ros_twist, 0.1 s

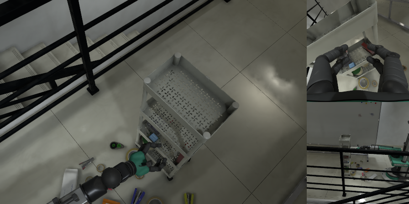R 854 -114 520, 89 -13 -44, -30 -89 -33, 45, tips 18 -31 146, 18 31 146, -18 31 146, -18 -31 146. Camera 569 -235 1631, 35 25 -90, 74 -66 10

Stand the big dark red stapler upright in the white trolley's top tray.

twist: {linear: {x: 0.000, y: 0.000, z: -0.097}, angular: {x: 0.00, y: 0.00, z: 0.00}}
gripper: {position: 0.046}
thumb: {thumb_x: 0.000, thumb_y: 0.000, thumb_z: 0.000}
index: {index_x: 0.000, index_y: 0.000, index_z: 0.000}
middle: {middle_x: 0.000, middle_y: 0.000, middle_z: 0.000}
ring: {ring_x: 0.000, ring_y: 0.000, ring_z: 0.000}
